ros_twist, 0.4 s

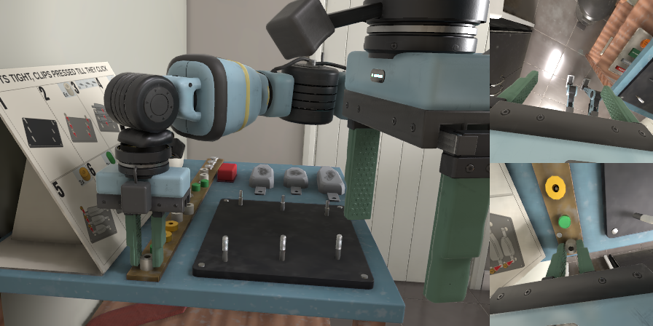R 679 -88 27, 0 0 -100, -97 23 0, 19. L 492 207 182, 0 0 -100, 0 -100 0, 110. Base. Camera 640 464 303, -16 -95 -25, -99 15 3

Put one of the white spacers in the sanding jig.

right_twist: {linear: {x: -0.037, y: -0.002, z: 0.105}, angular: {x: 0.00, y: 0.00, z: 0.00}}
right_gripper: {position: 0.000}
left_twist: {linear: {x: 0.000, y: 0.000, z: 0.000}, angular: {x: 0.00, y: 0.00, z: 0.00}}
left_gripper: {position: 0.110}
cmd_vel: {linear: {x: 0.000, y: 0.000}, angular: {z: 0.000}}
